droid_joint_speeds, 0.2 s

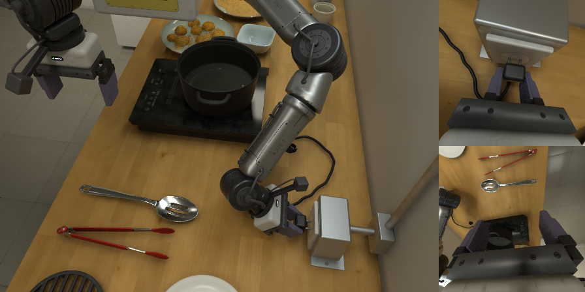R joints 106 5 -89 72 104 -97 68, 549 54 1310, 0 0 -100, 0 -100 0, 94. L joints 82 43 -121 78 54 -88 140, 557 471 969, 0 75 -66, 100 1 1, 33. Torso joints 474. Camera 968 366 1714, -63 -11 -77, -17 99 0

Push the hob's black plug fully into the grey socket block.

[0.00, 0.00, 0.00, 0.00, 0.00, 0.00, 0.00, 0.00, 0.00, 0.01, 0.00, 0.01, 0.00, 0.00, 0.00, 1.00, 0.000]
